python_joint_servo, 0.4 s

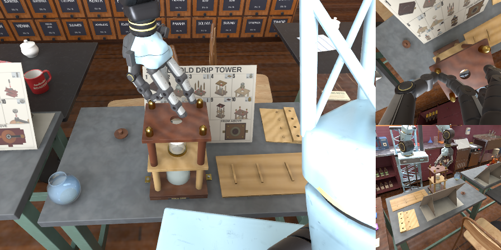R joints -35 16 3 118 -1 46 150, 489 332 340, 0 0 -100, -36 -93 0, 0, tips 0 -12 175, 30 109 168, 0 8 178, -30 114 166. Torso joints 542. Camera -33 167 765, 70 9 -71, 13 -99 1
arm.servo_j([-0.616, 0.288, 0.048, 2.059, -0.014, 0.798, 2.611])
arm.gripper.move(0.000)
arm.move_thumb(0.000, -0.012, 0.175)
arm.move_index(0.030, 0.109, 0.168)
arm.move_middle(0.000, 0.008, 0.178)
arm.move_ring(-0.030, 0.114, 0.166)
torso.move(0.542)

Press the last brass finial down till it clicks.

arm.servo_j([-0.619, 0.308, 0.046, 2.071, -0.017, 0.761, 2.614])
arm.move_thumb(0.000, -0.008, 0.173)
arm.move_index(0.030, 0.114, 0.166)
arm.move_middle(0.000, 0.001, 0.175)
arm.move_ring(-0.030, 0.118, 0.163)
